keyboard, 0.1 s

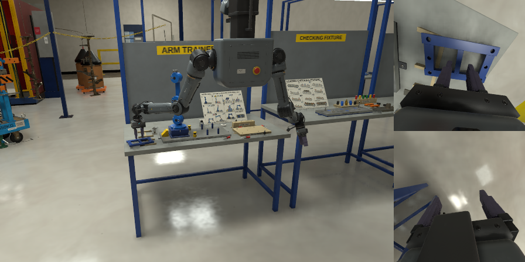R 807 739 1911, 21 93 -29, -12 -27 -96, 94. L -430 637 1843, 0 100 -1, -90 0 -43, 36. Base. Camera 1456, 0 31 95, 100 2 0

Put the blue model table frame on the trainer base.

L> d1 f4
